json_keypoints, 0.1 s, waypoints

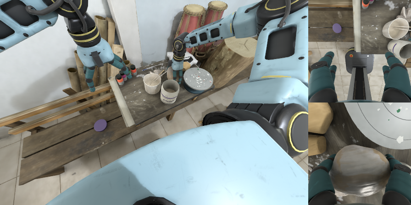R 482 -355 50, 0 2 -100, -97 24 0, 105, tips 19 -57 132, 19 64 130, -19 61 132, -19 -68 130. L 405 1 280, 0 0 -100, 0 -100 0, 112, tips 19 66 131, 19 -66 131, -19 -66 131, -19 66 131. Camera 112 -30 561, 43 -21 -88, -44 -90 0
{"right": {"points": [481.8, -356.9, 169.6, 542.7, -369.8, 49.6, 421.5, -339.8, 49.8], "thumb": [19.1, -57.0, 131.9], "index": [18.6, 64.1, 130.4], "middle": [-18.6, 61.3, 131.6], "ring": [-18.6, -67.7, 129.6]}, "left": {"points": [404.9, 0.8, 400.3, 404.6, -64.8, 280.1, 404.6, 66.9, 280.5], "thumb": [18.6, 66.1, 131.0], "index": [18.6, -66.1, 131.1], "middle": [-18.6, -66.1, 131.0], "ring": [-18.6, 66.1, 131.0]}}

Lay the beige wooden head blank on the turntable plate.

{"right": {"points": [473.3, -366.5, 202.2, 527.8, -378.2, 82.3, 420.5, -350.8, 82.1], "thumb": [17.7, -43.3, 134.0], "index": [19.1, 44.6, 135.1], "middle": [-18.6, 36.8, 135.8], "ring": [-18.6, -42.2, 135.9]}, "left": {"points": [404.8, 0.9, 400.4, 404.7, -64.8, 280.3, 404.5, 66.9, 280.5]}}
